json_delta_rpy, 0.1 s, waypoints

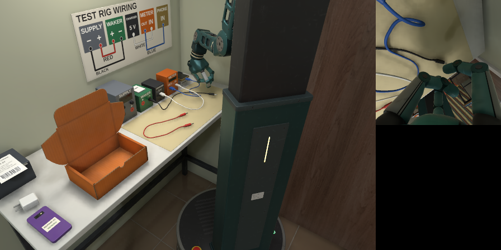R 396 9 43, -20 -36 -91, -45 -79 41, 28, tips 0 30 106, 16 9 136, -16 9 136. Base. Camera -744 390 641, 80 -20 -57, -24 -97 -1

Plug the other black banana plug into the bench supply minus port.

{"arm": {"position": {"x": -0.4, "y": 0.1, "z": -28.7}, "rotation": {"roll": 5.1, "pitch": -2.9, "yaw": -0.9}, "thumb": {"thumb_x": 0.0, "thumb_y": -1.0, "thumb_z": -2.0}, "index": {"index_x": 0.0, "index_y": -0.6, "index_z": -0.2}, "middle": {"middle_x": 0.1, "middle_y": -0.3, "middle_z": -0.1}}, "base": {"forward": 1.0, "left": 0.0, "turn_left": 0.0}}
